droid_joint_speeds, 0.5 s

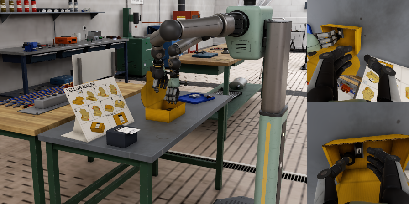R joints 79 10 -106 81 -70 -8 70, 503 -16 104, 0 1 -100, -1 100 1, 44, tips 0 -31 145, 23 30 147, 0 30 147, -23 30 147. L joints 85 63 -100 117 -55 -3 51, 489 210 226, 17 -37 -91, 3 93 -37, 30, tips 0 25 145, 23 -22 146, 0 -23 147, -23 -23 147. Torso joints 876. Base. Camera -503 2035 661, 48 -85 -24, -87 -49 0

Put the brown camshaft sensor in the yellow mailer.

[0.08, 0.46, 0.04, 0.38, -0.06, -0.02, -0.02, 0.65, 0.000, 0.000, 0.000, 0.000, 0.000, 0.000, 0.000, 0.000, 0.000, 0.000, 0.000, 0.000, 0.00, 0.00, 0.00, 0.00, 0.00, 0.00, -0.01, 0.77, 0.000, 0.000, 0.000, 0.000, 0.000, 0.000, 0.000, 0.000, 0.000, 0.000, 0.000, 0.000, 0.000, 0.000, 0.000, 0.000]
